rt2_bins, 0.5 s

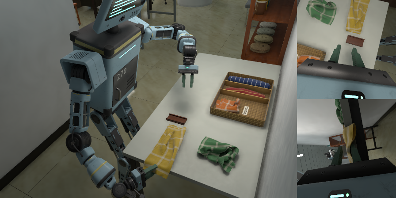R 419 -325 805, 48 88 1, 1 0 -100, 26. L 404 167 1004, 18 -56 -81, -98 -10 -16, 35. Base. Camera 809 -987 1825, -41 69 -60, 88 46 -7

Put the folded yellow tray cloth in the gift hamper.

0 128 128 127 128 128 128 231 128 128 128 128 128 128 174 128 128 128
